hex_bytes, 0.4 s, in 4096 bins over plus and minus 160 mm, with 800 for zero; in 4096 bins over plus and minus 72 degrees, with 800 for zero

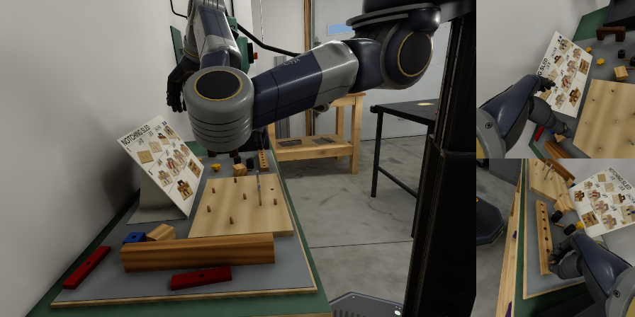R 75 366 1181, -3 100 -5, -53 -6 -85, 3, tips 15 37 125, 24 54 126, 7 56 125, -10 41 66, -21 40 59. L -126 82 683, 0 100 0, 72 0 -69, 96, tips 15 12 123, 21 -106 124, 4 -106 125, -13 -107 122, -28 -104 102. Base. Camera 417, -4 33 94, 99 11 0

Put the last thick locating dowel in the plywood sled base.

80881270D800800800FFF8008008008008008008008008008058007DE7F68007EE800800800800800800000800800800800800800800800800800800800800800800800800800
